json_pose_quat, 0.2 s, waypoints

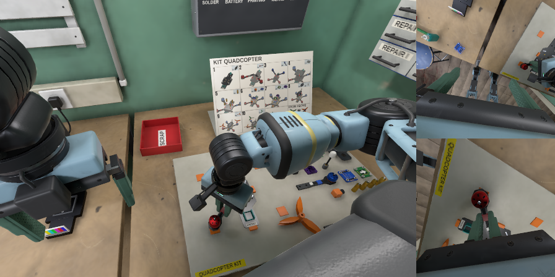R 376 -179 875, 0 0 -100, 87 49 0, 13. L 359 68 1097, 0 0 -100, 0 -100 0, 110. Base. Head -25 43. Camera 163 -35 1369, 66 -31 -68, -42 -91 0
{"right": {"position": [0.376, -0.179, 0.875], "rotation": [0.001, -0.503, -0.864, -0.001], "gripper": 0.013}, "left": {"position": [0.359, 0.068, 1.097], "rotation": [0.000, 1.000, 0.001, 0.001], "gripper": 0.110}, "base": [0.000, 0.000, 0.000], "head": [-0.435, 0.752]}

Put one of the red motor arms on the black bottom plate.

{"right": {"position": [0.378, -0.180, 0.867], "rotation": [0.001, -0.504, -0.864, -0.001], "gripper": 0.000}}
